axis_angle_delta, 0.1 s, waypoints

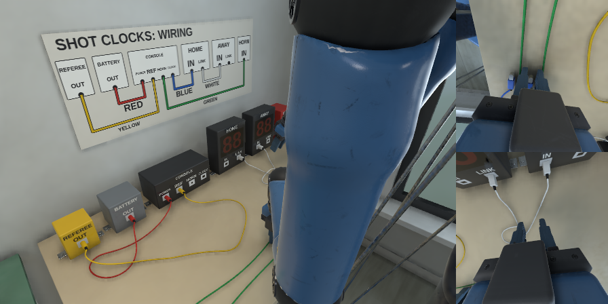R 547 -379 111, 37 0 -93, 0 -100 0, 31. L 288 -33 17, 0 0 -100, 100 -3 0, 19. Base. Camera -6 448 640, 63 -61 -49, -71 -71 -3

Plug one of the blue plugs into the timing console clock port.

right position: 0.0 -0.1 0.0; rotation: 0.95 0.29 0.06 0.6
left position: 0.0 0.0 0.0; rotation: 0.33 0.04 0.94 0.6; gripper: 0.0
base: 0.0 0.0 0.0
